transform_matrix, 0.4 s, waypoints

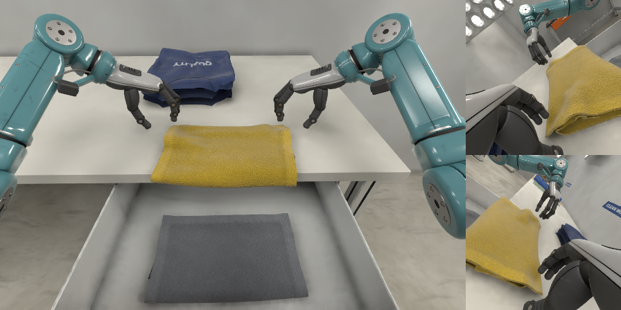R 720 -145 850, 3 15 -99, 32 93 15, 48, tips 15 16 124, 21 78 125, 4 78 125. L 716 173 851, 4 -16 -99, -34 93 -16, 47, tips 15 -16 124, 21 -78 125, 4 -78 125. Base. Head 0 41. Camera 267 0 1134, 75 0 -66, 0 -100 0
right matrix: -0.947 0.320 0.032 0.720 0.321 0.935 0.152 -0.145 0.019 0.154 -0.988 0.850; gripper: 0.048; thumb: 0.015 0.016 0.124; index: 0.021 0.078 0.125; middle: 0.004 0.078 0.125
left matrix: -0.940 -0.339 0.041 0.716 -0.341 0.927 -0.156 0.173 0.015 -0.161 -0.987 0.851; gripper: 0.047; thumb: 0.015 -0.016 0.124; index: 0.021 -0.078 0.125; middle: 0.004 -0.078 0.125
base: 0.000 0.000 0.000
head: 0.001 0.720

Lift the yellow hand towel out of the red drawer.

right matrix: -0.962 0.269 0.040 0.725 0.272 0.953 0.131 -0.146 -0.003 0.137 -0.991 0.857
left matrix: -0.956 -0.291 0.040 0.722 -0.294 0.946 -0.136 0.173 0.001 -0.142 -0.990 0.858; index: 0.021 -0.077 0.125; middle: 0.004 -0.077 0.125
head: 0.001 0.723
